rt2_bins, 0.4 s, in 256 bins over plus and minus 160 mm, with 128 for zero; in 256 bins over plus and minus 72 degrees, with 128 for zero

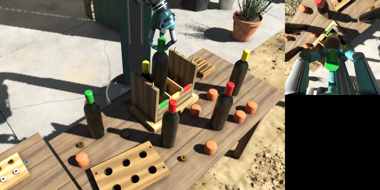R 654 179 450, 0 0 -100, -50 -87 0, 26, tips 0 -21 151, 18 10 150, -19 11 151. Base. Camera 1513 159 1037, -69 -5 -72, -7 100 0

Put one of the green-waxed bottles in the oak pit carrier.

0 130 125 123 128 128 128 235 128 128 128 128 128 128 128 128 128 128 128 128
